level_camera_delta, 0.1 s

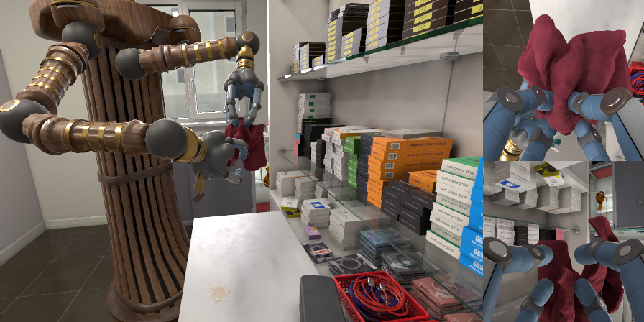R -33 190 727, 42 41 81, -50 -65 58, 42, tips 0 -30 179, 30 0 179, 0 31 179, -31 0 179. L -7 80 804, -13 89 -43, 59 42 69, 14, tips 0 16 179, 20 -3 179, -1 -17 180, -18 4 179. Camera 1273, -1 24 97, 100 4 0

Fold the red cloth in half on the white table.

R501500501500500500491t500504500i494500500m500495500r506500500 L500500500500500500487t500490495i485503492m501518490r515496492
